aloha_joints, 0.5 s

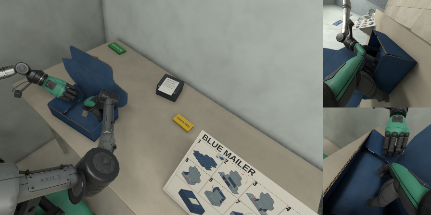R joints 51 26 -68 71 86 -56 -56, 482 -28 16, -3 1 -100, 9 100 1, 79, tips 15 -2 124, 21 93 125, 4 90 124, -13 95 122, -27 93 108. L joints 14 33 -26 95 78 -51 -94, 480 100 49, 51 -21 -83, 9 98 -19, 49, tips 16 9 124, 21 -56 126, 5 -53 126, -13 -55 121, -28 -57 109. Torso joints 319. Base. Camera 136 -512 775, 59 25 -76, 52 -84 13
[0.250, 0.572, -0.461, 1.666, 1.361, -0.890, -1.641, 0.51, 0.016, 0.009, 0.124, 0.021, -0.056, 0.126, 0.005, -0.053, 0.126, -0.013, -0.055, 0.121, -0.028, -0.057, 0.109, 0.891, 0.458, -1.179, 1.246, 1.504, -0.974, -0.973, 0.82, 0.015, -0.002, 0.124, 0.021, 0.093, 0.125, 0.004, 0.090, 0.124, -0.013, 0.095, 0.122, -0.027, 0.093, 0.108, 0.319, 0.000, 0.000, 0.000]

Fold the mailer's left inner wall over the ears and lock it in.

[0.190, 0.573, -0.435, 1.681, 1.370, -0.794, -1.775, 0.49, 0.016, 0.009, 0.124, 0.020, -0.051, 0.125, 0.004, -0.054, 0.125, -0.013, -0.055, 0.121, -0.028, -0.057, 0.109, 0.887, 0.449, -1.181, 1.224, 1.507, -0.976, -0.988, 0.82, 0.015, 0.000, 0.124, 0.021, 0.093, 0.125, 0.004, 0.093, 0.126, -0.013, 0.095, 0.121, -0.028, 0.096, 0.107, 0.318, 0.000, 0.000, 0.000]
